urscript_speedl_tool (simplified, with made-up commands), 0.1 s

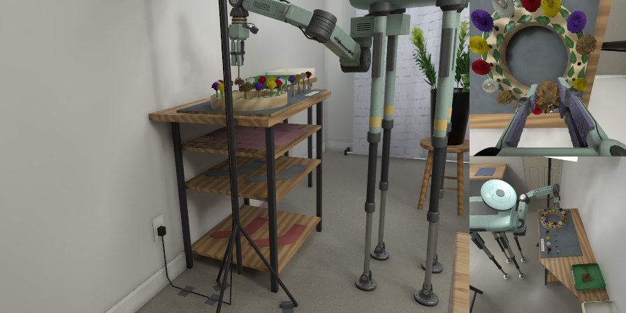R 14 78 1709, -6 100 3, -50 -1 -87, 32. Base. Camera 1130, -2 28 96, 100 6 0

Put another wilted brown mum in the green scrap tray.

speedl(in_tool([-0.045, -0.237, 0.016, 0.01, -0.14, 0.08]), a=5)
rq_move(192)
set_base([0.000, 0.000, 0.00])
